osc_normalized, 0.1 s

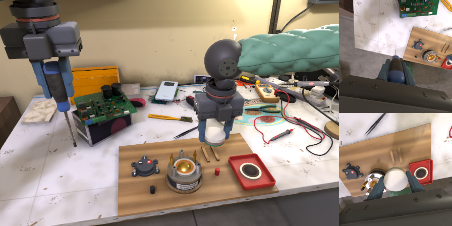R 682 -282 874, 0 0 -100, -36 -93 0, 57. L 785 44 1051, 0 1 -100, -36 -93 -1, 29. Camera 342 65 1261, 71 -43 -56, -52 -86 1

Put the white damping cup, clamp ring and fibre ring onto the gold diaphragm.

[-0.010, 0.141, -0.002, 0.000, 0.000, 0.001, 0.13, 0.000, 0.002, 0.000, 0.000, 0.000, 0.001, 1.00]
